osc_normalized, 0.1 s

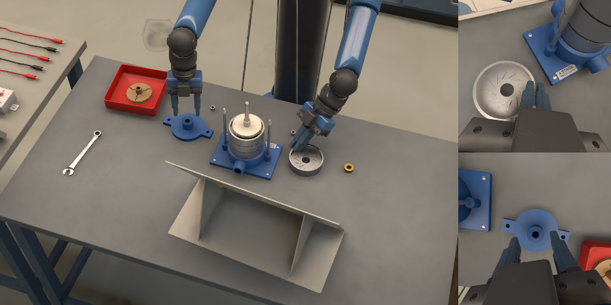R 452 -197 78, 19 6 -98, 31 -95 0, 52. L 444 127 33, 51 -39 -77, -61 -80 1, 5. Base. Camera 1539 325 1426, -57 -21 -79, -32 95 -1

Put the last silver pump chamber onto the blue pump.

[0.000, 0.000, 0.000, 0.000, 0.000, 0.000, -0.10, -0.001, 0.000, 0.029, 0.000, 0.000, 0.000, 1.00, 0.000, 0.000, 0.000]
